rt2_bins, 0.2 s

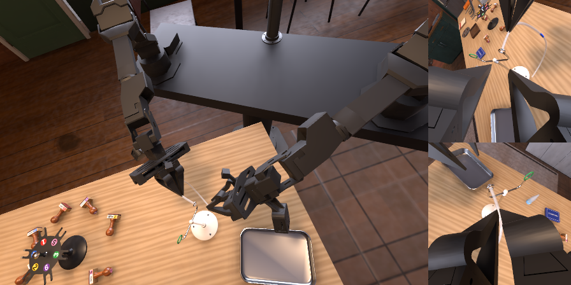R 576 -69 1005, 54 49 -69, 84 -32 43, 3. L 577 28 1016, 49 -67 -56, -72 5 -69, 26. Camera 615 123 1495, -35 -28 -90, -33 93 -16

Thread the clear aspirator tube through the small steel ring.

0 129 133 128 128 128 128 255 130 123 126 129 127 130 154
